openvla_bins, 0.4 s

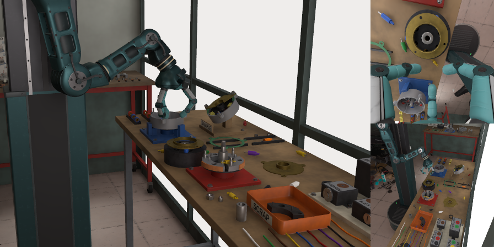R -43 -21 1445, -1 97 25, -100 -1 0, 48, tips 0 -33 140, 27 16 137, -28 16 137. Base. Camera 480, 2 -97 -26

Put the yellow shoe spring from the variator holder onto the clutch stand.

108 146 154 128 104 122 81 128 124 127 132 130 130 126 130 129 128 128 128
